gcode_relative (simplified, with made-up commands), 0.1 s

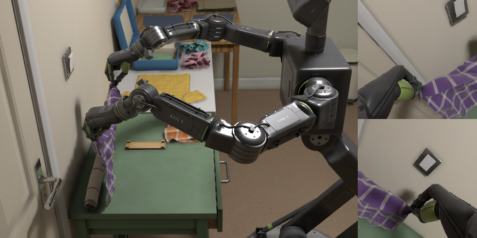R 706 -58 1094, 31 0 -95, 95 9 31, 0, tips 15 39 124, 24 48 125, 6 47 124, -10 43 56, -22 42 51. L 703 303 1088, 30 -14 -94, -95 7 -31, 0, tips 15 -48 123, 25 -46 124, 6 -52 125, -10 -43 56, -22 -42 51. Base. Camera 398 1498 1828, 4 -87 -50, -100 -3 -3

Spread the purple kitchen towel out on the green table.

T1 G91 G1 X-1.4 Y-0.3 Z-4.3
T2 G91 G1 X-2.1 Y0.3 Z-4.7
